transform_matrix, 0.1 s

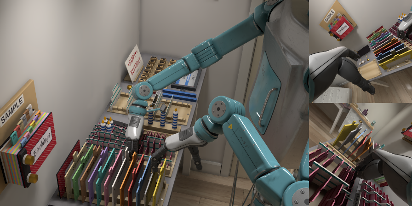R 519 -56 50, 5 10 -99, 28 95 11, 0, tips 14 40 125, 24 54 126, 6 55 126. L 390 230 267, 0 0 -100, -100 0 0, 96, tips 15 12 123, 21 -106 124, 4 -106 125. Base. Camera 480 1007 1016, -2 -82 -57, -100 0 3
right matrix: -0.958 0.281 0.049 0.519 0.285 0.953 0.102 -0.056 -0.018 0.112 -0.994 0.050; gripper: 0.000; thumb: 0.014 0.040 0.125; index: 0.024 0.054 0.126; middle: 0.006 0.055 0.126
left matrix: 0.000 -1.000 0.000 0.390 -1.000 0.000 0.000 0.230 0.000 0.000 -1.000 0.267; gripper: 0.096; thumb: 0.015 0.012 0.123; index: 0.021 -0.106 0.124; middle: 0.004 -0.106 0.125
base: 0.000 0.000 0.000

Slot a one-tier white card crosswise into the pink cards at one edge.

right matrix: -0.958 0.281 0.049 0.518 0.285 0.953 0.100 -0.057 -0.018 0.110 -0.994 0.049; gripper: 0.003; thumb: 0.014 0.039 0.125; index: 0.024 0.057 0.126; middle: 0.006 0.058 0.126
